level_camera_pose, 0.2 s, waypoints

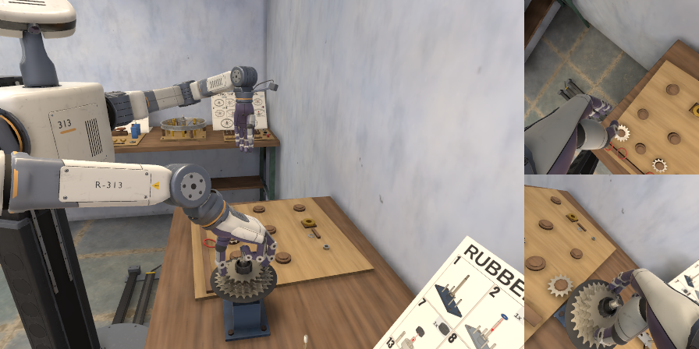R -36 389 511, 0 100 1, 92 -1 40, 71, tips 15 4 125, 23 89 126, 6 90 125, -10 40 66, -22 40 58. L -48 287 1049, -2 74 -68, -3 -68 -74, 31, tips 24 -57 117, 21 -103 125, 4 -103 125, -12 -104 122, -28 -102 103. Base. Camera 526, 0 36 93, 100 0 0
R491597378500600501592499540071t500500500i500500500m500500500r500500500l500500500 L488572512498574432497432426031t500500500i500500500m500500500r500500500l500500500 B500500500

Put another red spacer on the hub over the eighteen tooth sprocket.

R491595378500600501592499540071m500501500l500499501
